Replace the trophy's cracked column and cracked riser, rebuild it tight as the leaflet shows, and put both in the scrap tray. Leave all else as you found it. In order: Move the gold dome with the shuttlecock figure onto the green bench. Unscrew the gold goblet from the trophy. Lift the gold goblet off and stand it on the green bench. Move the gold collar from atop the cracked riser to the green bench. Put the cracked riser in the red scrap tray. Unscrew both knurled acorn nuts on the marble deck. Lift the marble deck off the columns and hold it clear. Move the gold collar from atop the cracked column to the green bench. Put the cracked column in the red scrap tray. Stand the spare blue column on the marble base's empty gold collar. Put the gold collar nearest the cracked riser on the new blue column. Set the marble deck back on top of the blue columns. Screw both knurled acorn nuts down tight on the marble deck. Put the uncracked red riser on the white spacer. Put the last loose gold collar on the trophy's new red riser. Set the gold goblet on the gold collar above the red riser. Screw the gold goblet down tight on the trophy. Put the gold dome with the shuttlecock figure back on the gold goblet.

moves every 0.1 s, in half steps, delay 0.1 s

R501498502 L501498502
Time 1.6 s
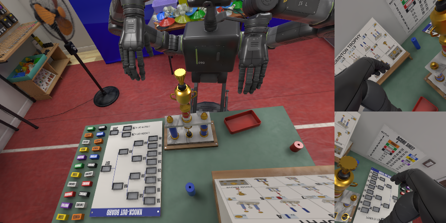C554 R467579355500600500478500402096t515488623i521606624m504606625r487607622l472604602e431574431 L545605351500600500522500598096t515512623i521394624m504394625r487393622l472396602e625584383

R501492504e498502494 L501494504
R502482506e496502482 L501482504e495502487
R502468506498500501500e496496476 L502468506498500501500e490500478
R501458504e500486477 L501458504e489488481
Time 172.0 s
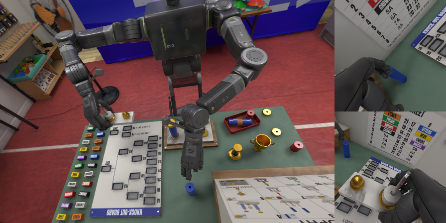C554 R411632342530596500500500400050t515514625i521579625m504579625r488579622l472578609e357587435 L490659294501600500526499597067t515494624i523412625m506412625r490460566l478461560e557608371

L504498502
hold
hold
B506500500
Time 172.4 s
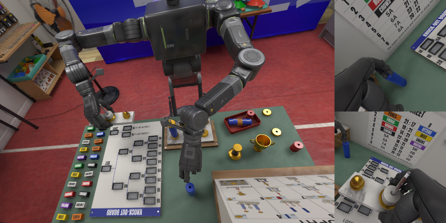C554 R411632342530596500500500400050t515514625i521579625m504579625r488579622l472578609e357587435 L491659294500600500526500597067t515494624i523412625m506412625r490460566l478461560e557608371

B519500500
B531500500
B537500500
B534500500
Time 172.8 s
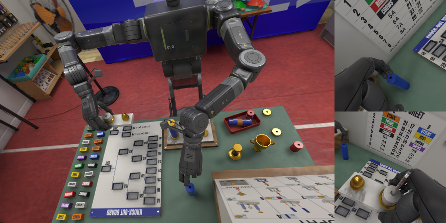C554 R411632334530596500500500400050t515514625i521579625m504579625r488579622l472578609e357587423 L491658286500600500526500597067t515494624i523412625m506412625r490460566l478461560e556608360

B523500500
hold
hold
hold
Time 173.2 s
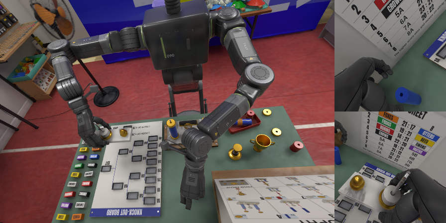C554 R411633323529596501500501400049t515514625i521579625m504579625r488579622l472578609e357588419 L490660275500600501526499597067t515494624i523412625m506412625r490460566l478461560e558608354

hold
hold
hold
hold
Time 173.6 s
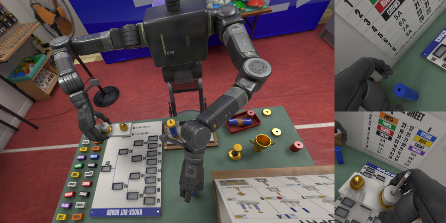C554 R411633325530596501500501400050t515514625i521579625m504579625r488579622l472578609e357587418 L491659277500600500525500597067t515494624i523412625m506412625r490460566l478461560e556608354

hold
hold
hold
L502514504t500497500i500501500m500502500
